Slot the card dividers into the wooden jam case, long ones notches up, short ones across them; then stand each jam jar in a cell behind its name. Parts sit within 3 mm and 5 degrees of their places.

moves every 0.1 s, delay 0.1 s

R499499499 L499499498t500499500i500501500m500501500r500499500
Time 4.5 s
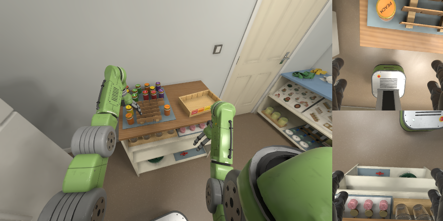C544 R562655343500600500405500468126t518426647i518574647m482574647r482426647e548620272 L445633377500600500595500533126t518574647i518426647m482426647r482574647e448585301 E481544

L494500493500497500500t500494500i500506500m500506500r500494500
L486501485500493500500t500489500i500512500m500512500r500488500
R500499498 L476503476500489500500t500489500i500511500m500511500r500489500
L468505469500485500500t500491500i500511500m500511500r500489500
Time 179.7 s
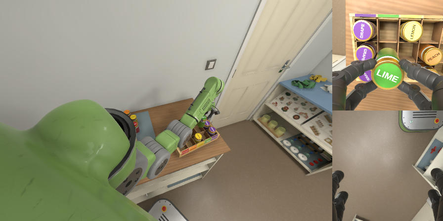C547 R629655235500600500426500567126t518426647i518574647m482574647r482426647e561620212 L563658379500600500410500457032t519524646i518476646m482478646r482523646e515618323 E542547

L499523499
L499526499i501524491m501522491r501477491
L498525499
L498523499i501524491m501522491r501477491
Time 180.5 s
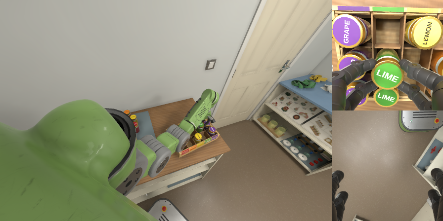C547 R629655235500600500426500567126t518426647i518574647m482574647r482426647e560620212 L562680379500600499410499457032t519524646i518476646m482478646r482523646e513626321 E542547

L499504499i501524491m501522491r501477491
L499501499t499487496i501519494m501517494r501482494
L499499499t500495499i500507499m500506499r500494499
Lt500501500i500499500m500499500r500501500
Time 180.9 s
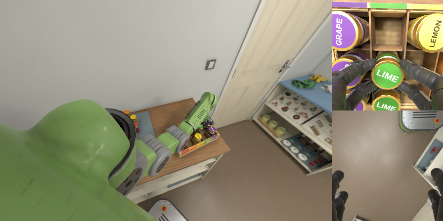C547 R629655235500600500426500567126t518426647i518574647m482574647r482426647e560620212 L563682379500600500410500457034t519525647i518475647m482477647r482523646e513626321 E542547

Lt500501500i500499500m500499500r500501500
Lt500502500i500499500m500499500r500501500
Lt500502500i500499500m500499500r500502500
hold
Li500499499m500499499
Li500499499
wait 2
L499485499
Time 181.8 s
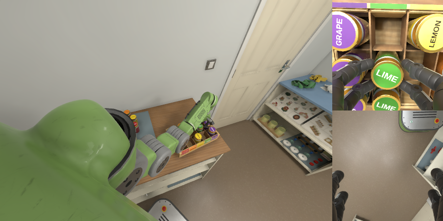C547 R629655235500600500426500567126t518426647i518574647m482574647r482426647e560620212 L563682379500600499410500457039t519528647i518472646m482474646r482526646e513626321 E542547

L495472499t500502499i500498500m500497500r500503499
L477474498t500504500i500497501m500495501r500504500
L457485496r500504500
L446493496i500498500
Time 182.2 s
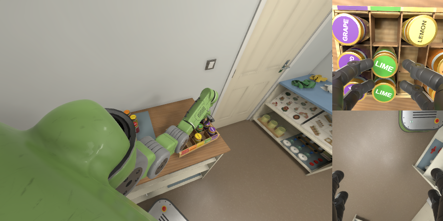C547 R629655235500600500426500567126t518426647i518574647m482574647r482426647e560620212 L556673379501600500410501457044t519530646i518470646m482470646r482529646e507628319 E542547

L443497496i500499500r500502500
L443500496
L444501496
L444502497
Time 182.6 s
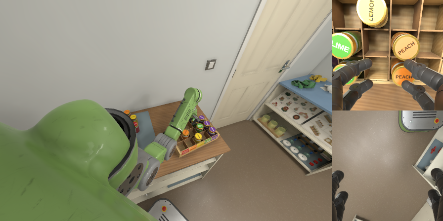C547 R629655235500600500426500567126t518426647i518574647m482574647r482426647e561620213 L533672377501600500410501457047t519531647i518469647m482469647r482531646e495634313 E542547

L444502496
L443502496
L443502496
L443501496
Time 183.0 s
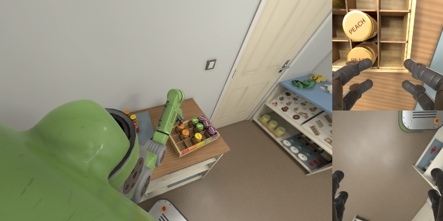C547 R629655235500600500426500567126t518426647i518574647m482574647r482426647e561620213 L510673376501600500410501457047t519531647i518469647m482469647r482531646e484637307 E542547

L443501496
L444502496
L444502495
L444502495
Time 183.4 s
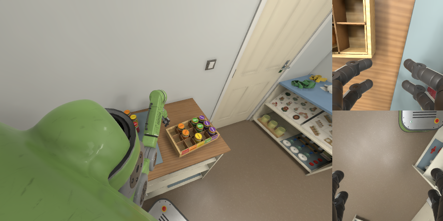C547 R629655235500600500426500567126t518426647i518574647m482574647r482426647e561620213 L486674375501600500410501457047t519531647i518469647m482469647r482531646e476637302 E542547

L444501496
L444501496
L444501496
L444502495
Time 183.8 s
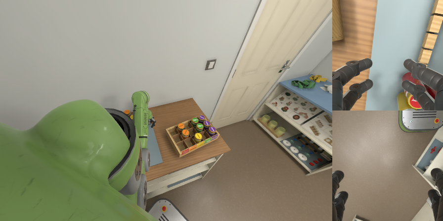C547 R629655235500600500426500567126t518426647i518574647m482574647r482426647e561620213 L463674373501600500410501457047t519531647i518469647m482469647r482531646e470636301 E542547

L444501496
L445501496501500501500
L445501495
L445501495
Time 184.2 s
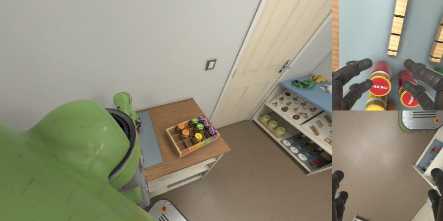C547 R629655235500600500426500567126t518426647i518574647m482574647r482426647e561620213 L439675372501600500410501457047t519531647i518469647m482469647r482531646e462636303 E542547

L445500496
L445501496
L446500496
L454500496
